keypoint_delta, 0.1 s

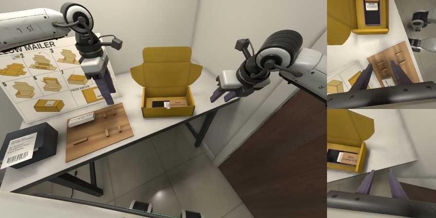R 228 350 363, -2 91 41, 100 0 6, 47. L -213 344 374, 3 100 -5, 16 -5 -99, 63. Base. Head 9 49. Camera 1210, 0 75 66, 100 0 0

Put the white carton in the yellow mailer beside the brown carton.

R500500500500500500500500500 L450501497512490482497505478 B500500500 E499500
